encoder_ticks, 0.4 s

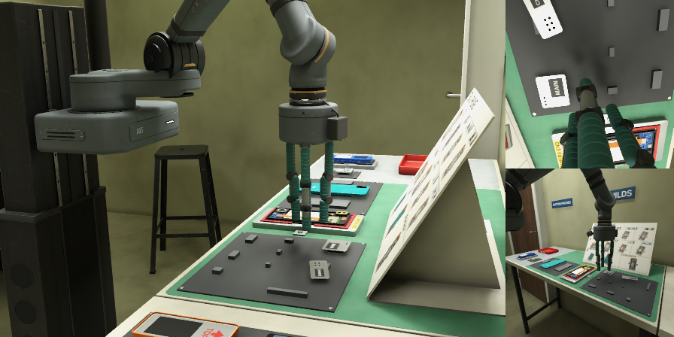R joints -20 45 40 108 -9 37 18, 538 -97 56, 0 0 -100, -79 -61 0, 42. Torso joints 807. Base. Camera 781 -1026 358, -34 91 -22, 94 34 -3
1821,2556,2499,3280,1942,2474,2253,42,807,0,0,2048

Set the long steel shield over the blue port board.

1970,2470,2580,3095,1901,2588,2095,42,807,0,0,2048
